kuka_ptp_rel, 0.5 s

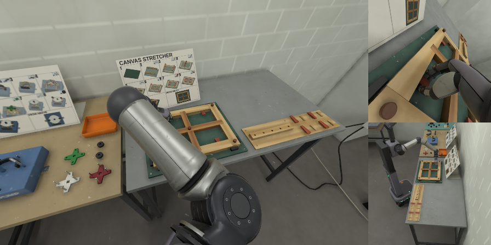R joints 111 6 -32 70 -8 -57 118, 471 -441 20, 4 -3 -100, -69 -73 -1, 16, tips 12 23 104, 20 51 106, 6 53 105, -8 36 47. Torso joints 776. Base. Head -56 48. Camera 95 -67 589, 37 -55 -74, -83 -56 0

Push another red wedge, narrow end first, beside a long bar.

PTP_REL {A1 -0.10, A2 0.06, A3 0.01, A4 -0.21, A5 0.01, A6 -0.10, A7 -0.02}
GRIP(1.8)
SET_thumb({thumb_x -1.8, thumb_y -7.9, thumb_z 2.7})
SET_index({index_x 0.8, index_y 4.7, index_z 2.2})
SET_middle({middle_x 0.1, middle_y 2.1, middle_z 0.9})
